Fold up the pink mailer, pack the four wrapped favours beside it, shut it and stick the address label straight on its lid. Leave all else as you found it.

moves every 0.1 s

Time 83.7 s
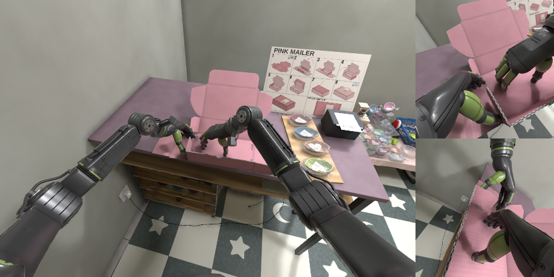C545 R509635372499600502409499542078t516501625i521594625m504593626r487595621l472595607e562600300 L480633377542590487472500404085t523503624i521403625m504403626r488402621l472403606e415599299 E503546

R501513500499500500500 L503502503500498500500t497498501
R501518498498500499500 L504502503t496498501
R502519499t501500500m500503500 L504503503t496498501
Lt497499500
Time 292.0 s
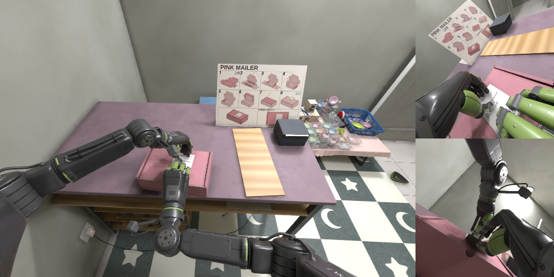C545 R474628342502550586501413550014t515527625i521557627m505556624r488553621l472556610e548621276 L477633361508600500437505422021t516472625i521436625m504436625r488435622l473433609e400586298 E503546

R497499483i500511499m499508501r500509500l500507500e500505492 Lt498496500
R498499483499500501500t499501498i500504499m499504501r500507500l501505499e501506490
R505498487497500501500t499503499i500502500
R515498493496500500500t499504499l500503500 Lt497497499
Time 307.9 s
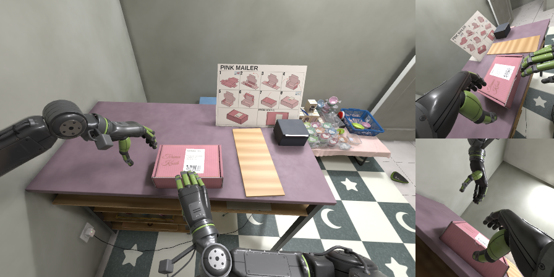C545 R482626322473562574479422558071t515504625i521590626m504589626r488590621l473591608e580620270 L449606342508600499438504422070t515496625i521411626m504410625r487410621l472408608e376569277 E503546

R535480500e533489494
R535480499e533488492
R536480499
R533482500
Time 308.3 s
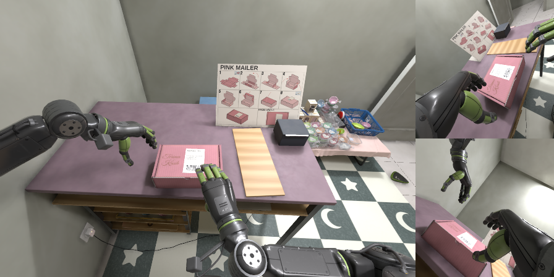C545 R498616321473562574479421558071t515504625i521590626m504589626r488590621l473592608e595613269 L449606342508600499438504422070t515496625i521411626m504410625r487410621l472408608e376569277 E503546

R520489501
hold
hold
hold
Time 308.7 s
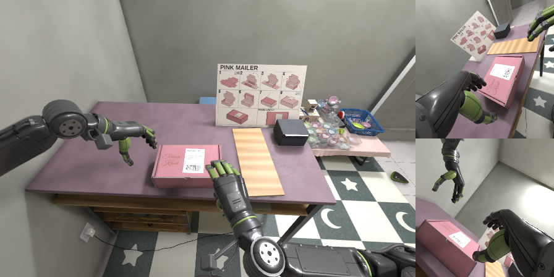C545 R505611321473562574479421558071t515504625i521590626m504590626r488590621l473592608e600610268 L449605342508600499438504422070t515496625i521411626m504410625r487410621l472408608e376569277 E503546

R500502501
R500502501
hold
hold
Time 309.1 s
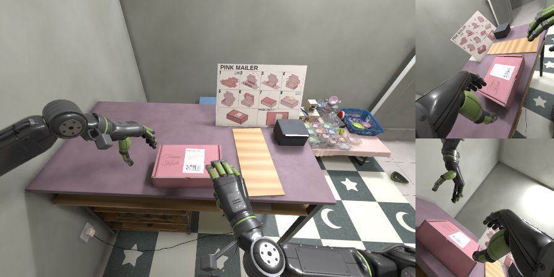C545 R505611321473562574479421558071t515504625i521590626m504590626r488590621l473592608e600610268 L449605342508600499438504422070t515496625i521411626m504410625r487410621l472408608e376569277 E503546

hold
hold
hold
hold
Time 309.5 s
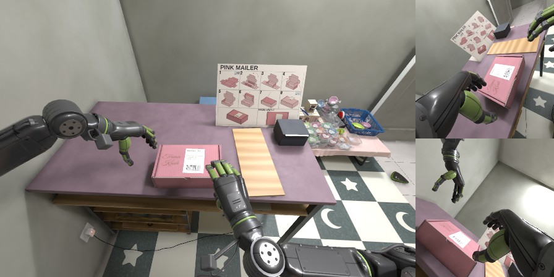C545 R505611321473562574479421558071t515504625i521590626m504590626r488590621l473592608e600610268 L449605342508600499438504422070t515496625i521411626m504410625r487410621l472408608e376569277 E503546

done
